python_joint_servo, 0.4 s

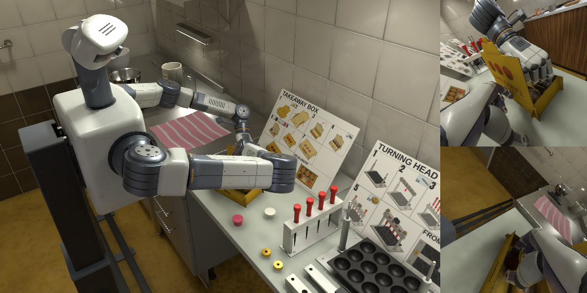R joints 75 18 -107 88 105 -40 -50, 440 60 33, 0 0 -100, -28 96 0, 21, tips 15 22 124, 15 71 125, 6 45 64, -10 42 57, -22 41 52. L joints 70 25 -98 50 137 -75 -85, 541 113 41, -33 -11 -94, 15 97 -16, 54, tips 15 0 124, 15 -95 126, 6 -43 74, -10 -40 66, -22 -39 59. Torso joints 795. Base. Camera -112 -909 953, 41 73 -55, 85 -52 -6
right.servo_j([1.304, 0.322, -1.870, 1.531, 1.839, -0.690, -0.878])
right.gripper.move(0.021)
right.move_thumb(0.015, 0.022, 0.124)
right.move_index(0.015, 0.071, 0.125)
right.move_middle(0.006, 0.045, 0.064)
right.move_ring(-0.010, 0.042, 0.057)
right.move_little(-0.022, 0.041, 0.052)
left.servo_j([1.219, 0.432, -1.702, 0.875, 2.399, -1.308, -1.487])
left.gripper.move(0.054)
left.move_thumb(0.015, 0.000, 0.124)
left.move_index(0.015, -0.095, 0.126)
left.move_middle(0.006, -0.043, 0.074)
left.move_ring(-0.010, -0.040, 0.066)
left.move_little(-0.022, -0.039, 0.059)
torso.move(0.795)
base.move(0.000, 0.000, 0.000)

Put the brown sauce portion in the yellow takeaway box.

right.servo_j([1.304, 0.314, -1.874, 1.497, 1.871, -0.692, -0.918])
right.gripper.move(0.006)
right.move_thumb(0.016, 0.030, 0.123)
right.move_index(0.016, 0.063, 0.124)
right.move_ring(-0.010, 0.043, 0.057)
right.move_little(-0.021, 0.041, 0.052)
left.gripper.move(0.055)
left.move_thumb(0.015, 0.001, 0.125)
left.move_middle(0.006, -0.044, 0.073)
left.move_ring(-0.010, -0.041, 0.066)
left.move_little(-0.021, -0.039, 0.059)
